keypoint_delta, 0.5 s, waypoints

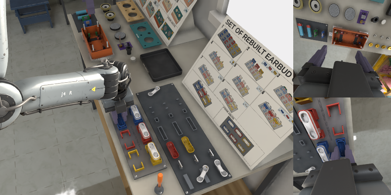R -94 758 572, 0 100 -1, -93 0 -36, 21. L -242 606 1039, 0 100 0, 36 0 -93, 94. Base. Camera 1552, 0 75 66, 100 0 0

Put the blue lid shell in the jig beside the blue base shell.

R499503499514500505486500495 L500500500
